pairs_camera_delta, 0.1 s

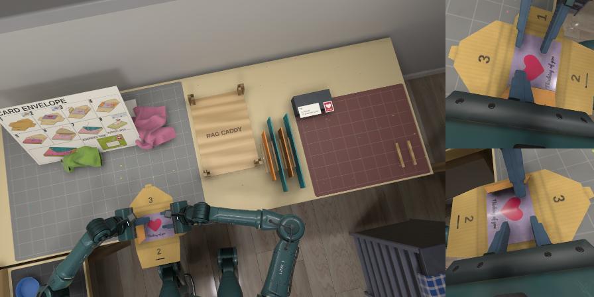R -222 273 1245, -72 25 65, -19 -97 15, 40. L -294 274 1239, 55 3 83, 19 97 -16, 0. Base. Camera 2092, 0 -16 -99

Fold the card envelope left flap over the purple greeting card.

R: position x=+2 y=+4 z=+15 rotation rx=+0.0 ry=+1.9 rz=-0.4 | L: position x=-8 y=+0 z=+2 rotation rx=+0.0 ry=+0.5 rz=-0.1 grip=+1 | base forward=+0 left=+0 turn_left=+0.0
